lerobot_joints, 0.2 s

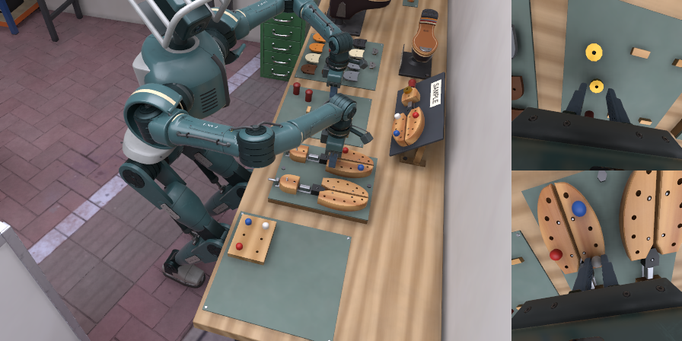R joints 101 13 -104 78 -77 81 -120, 506 -23 58, 0 0 -100, 5 -100 0, 18. L joints 98 64 -101 108 92 -85 47, 433 307 42, 1 0 -100, 5 -100 0, 37. Torso joints 264. Base. Camera 605 -991 1058, -23 63 -74, 94 33 -1
{"right_j1.pos": 100.8, "right_j2.pos": 12.7, "right_j3.pos": -104.0, "right_j4.pos": 77.7, "right_j5.pos": -77.1, "right_j6.pos": 81.1, "right_j7.pos": -120.1, "right_grip.pos": 16, "left_j1.pos": 98.1, "left_j2.pos": 64.1, "left_j3.pos": -100.9, "left_j4.pos": 108.2, "left_j5.pos": 92.1, "left_j6.pos": -85.3, "left_j7.pos": 46.7, "left_grip.pos": 33, "t1.pos": 264.1, "forward.pos": 0.0, "left.pos": 0.0, "turn_left.pos": 0.0}

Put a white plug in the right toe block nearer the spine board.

{"right_j1.pos": 100.8, "right_j2.pos": 12.7, "right_j3.pos": -104.0, "right_j4.pos": 77.7, "right_j5.pos": -77.1, "right_j6.pos": 81.1, "right_j7.pos": -120.1, "right_grip.pos": 25, "left_j1.pos": 98.1, "left_j2.pos": 64.1, "left_j3.pos": -100.9, "left_j4.pos": 108.2, "left_j5.pos": 92.1, "left_j6.pos": -85.3, "left_j7.pos": 46.7, "left_grip.pos": 33, "t1.pos": 264.1, "forward.pos": 0.1, "left.pos": 0.0, "turn_left.pos": 0.0}
